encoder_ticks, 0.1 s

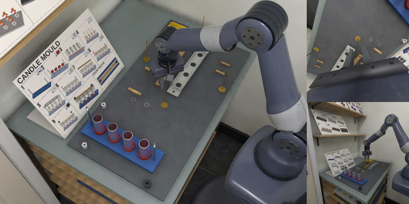R joints -1 39 85 0 56 32, 527 8 159, 0 0 -100, 52 85 0, 24. Torso joints 588. Base. Camera 102 642 1166, 34 -44 -83, -79 -62 1
2038,2490,3017,2051,2687,2413,24,588,0,0,2048

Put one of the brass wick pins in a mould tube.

2038,2502,3021,2050,2671,2412,24,588,0,0,2048
